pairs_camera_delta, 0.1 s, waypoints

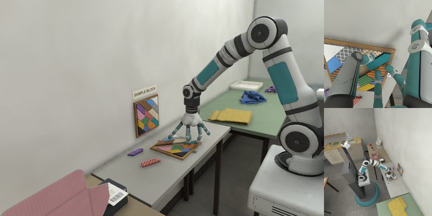R 148 160 1098, 3 95 31, 16 30 -94, 36, tips 0 -26 148, 105 -34 136, 16 21 147, -15 21 147, -105 -34 136. Base. Camera 542, -4 -95 -32

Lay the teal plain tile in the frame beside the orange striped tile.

position x=-5 y=-8 z=-7 rotation rx=+3.0 ry=-1.4 rz=+2.2 grip=+1 thumb thumb_x=+0 thumb_y=+0 thumb_z=+0 index index_x=+3 index_y=-1 index_z=-3 middle middle_x=+1 middle_y=+1 middle_z=+0 ring ring_x=+0 ring_y=+0 ring_z=+0 little little_x=-3 little_y=-1 little_z=-3 | base forward=+0 left=+0 turn_left=+0.0
